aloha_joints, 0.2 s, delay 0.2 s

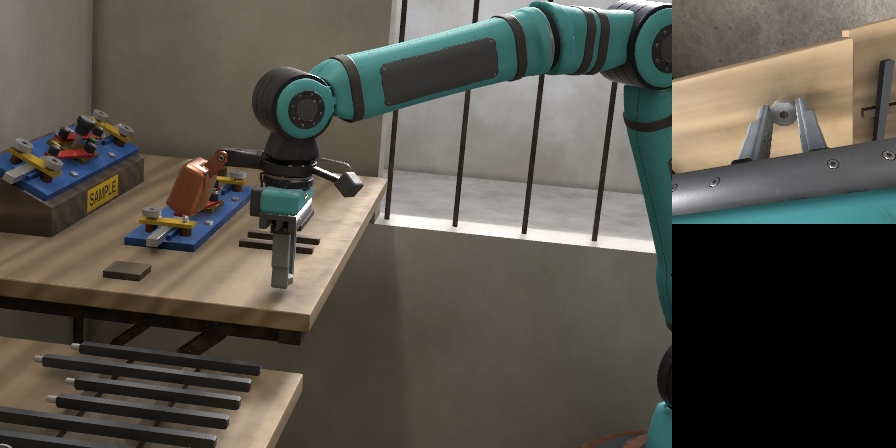R joints -40 19 85 0 76 34, 656 507 23, 0 0 -100, -11 99 0, 26. Camera 250 1839 447, 24 -94 -24, -96 -26 7
[-0.706, 0.330, 1.481, -0.003, 1.329, 0.596, 0.23]

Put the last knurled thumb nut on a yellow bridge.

[-0.655, 0.333, 1.373, -0.003, 1.429, 0.106, 0.01]
